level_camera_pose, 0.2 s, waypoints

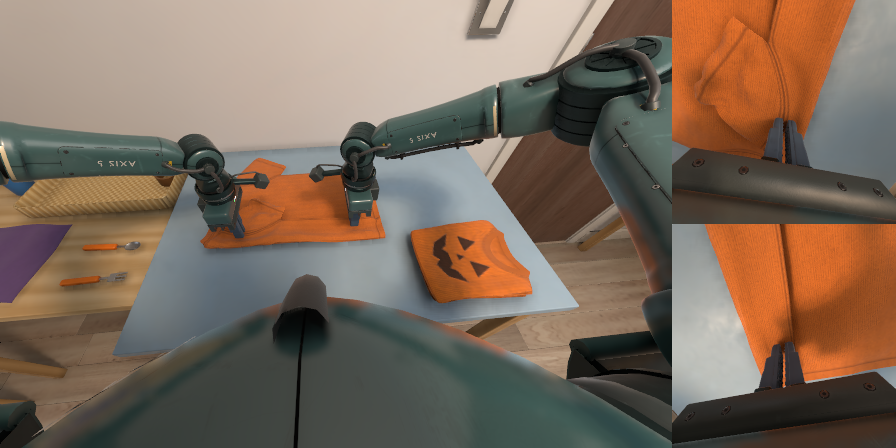R 44 460 378, 0 100 0, -10 0 100, 5. L -229 461 344, 0 100 0, 10 0 -100, 6. Base. Head -6 52. Camera 487, 0 78 62, 100 0 0
R511615345500600500490500600005 L443615336500600500510500400006 B500500500 E500500

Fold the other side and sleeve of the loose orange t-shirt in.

R511612345500600500490500600008 L443612337500600500510500400008
